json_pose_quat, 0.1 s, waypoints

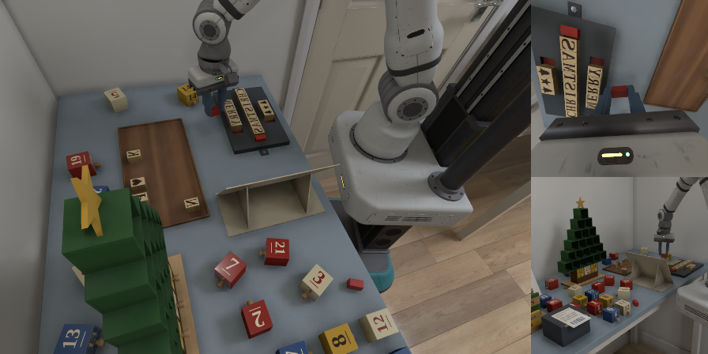R 514 -48 81, 1 0 -100, 83 56 0, 29. Base. Camera 463 564 601, -11 -60 -79, -99 4 11
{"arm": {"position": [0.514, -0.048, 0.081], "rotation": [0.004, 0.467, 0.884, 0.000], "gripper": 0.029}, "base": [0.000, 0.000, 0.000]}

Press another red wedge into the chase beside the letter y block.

{"arm": {"position": [0.452, -0.033, 0.063], "rotation": [-0.001, 0.592, 0.806, -0.002], "gripper": 0.000}}
